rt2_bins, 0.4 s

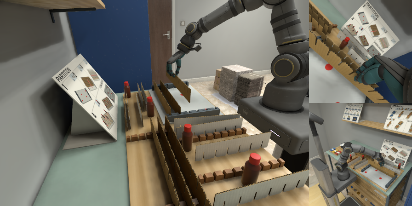R 420 -274 150, -6 1 -100, 100 -4 -6, 0, tips 12 34 105, 18 44 105, 3 45 104. Base. Camera 662 514 402, -15 -89 -44, -98 19 -5

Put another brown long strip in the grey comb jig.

0 128 128 121 128 128 128 255 128 128 128 128 128 128 128 128 128 128 128 128
